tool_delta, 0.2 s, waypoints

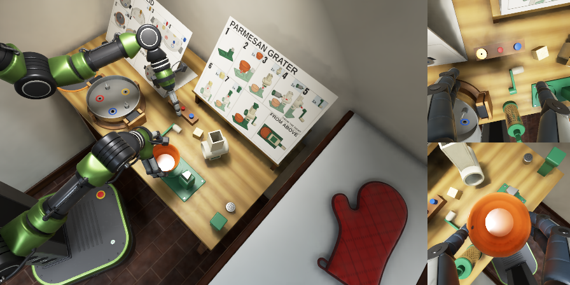R -83 804 327, 42 91 1, 3 0 -100, 88, tips 0 -53 146, 12 53 147, -12 51 147. L -80 833 575, 9 100 -2, 50 -6 -86, 126, tips 0 75 145, 12 -74 147, -12 -74 147. Camera 961, 9 90 43, 100 -10 0

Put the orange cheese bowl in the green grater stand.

R483476575500500502485t500515500i500487500m500488500 L500501500
